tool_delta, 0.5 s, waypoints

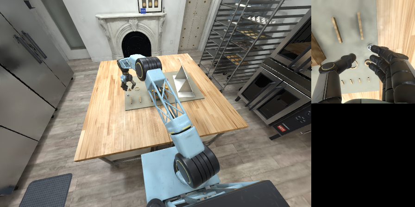R -285 756 847, 0 100 -1, -100 0 1, 39, tips 0 -33 175, 30 29 178, 0 30 178, -30 30 178. Base. Camera 1791, 0 77 64, 100 0 0

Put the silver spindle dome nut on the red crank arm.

R501534550500499487502t500499501i500501500m500501500r500501500 B500500500
